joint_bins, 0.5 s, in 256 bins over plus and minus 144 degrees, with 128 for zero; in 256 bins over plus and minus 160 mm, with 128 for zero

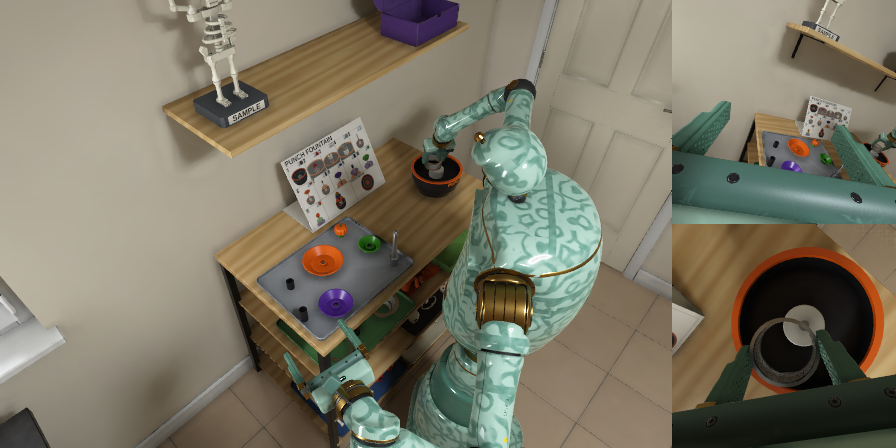R joints 30 107 -69 99 84 -45 -91, 262 -681 159, 16 -34 -93, -91 -42 -1, 68. L joints -4 55 51 112 -82 83 -51, 382 422 498, 70 -71 -7, -69 -70 17, 110. Torso joints 456. Base. Camera 182 870 1289, 22 -68 -70, -96 -27 -4

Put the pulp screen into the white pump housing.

127 127 125 123 129 133 123 148 128 128 128 128 128 128 128 255 128 128 128 128
